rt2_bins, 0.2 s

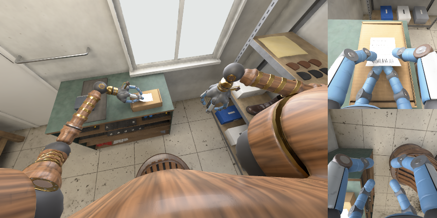R 413 -402 204, 0 0 -100, -72 70 0, 60, tips 0 -40 179, 39 0 179, 0 40 179, -40 0 179. L 667 60 95, 1 -78 -62, -70 -45 56, 29, tips 0 43 180, 30 0 179, 3 -6 178, -7 5 178. Base. Camera 100 -16 841, 48 -11 -87, -22 -98 0

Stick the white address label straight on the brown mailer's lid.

0 128 128 128 128 128 128 176 128 128 128 128 128 128 128 128 128 128 128 128 128 128 128 150 129 128 235 128 128 128 132 128 128 128 128 128 128 128 128 128 128 128
